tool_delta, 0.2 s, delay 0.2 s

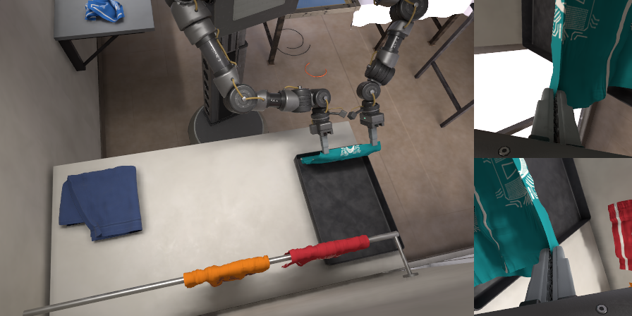R 424 1081 518, 26 61 -75, -1 -78 -63, 2. L 627 1080 560, 26 60 -76, 2 78 63, 2. Base. Camera 2089, 6 91 40, 100 -7 0

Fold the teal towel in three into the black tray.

R496497533502500501501 L504504534498499500498 B500500500
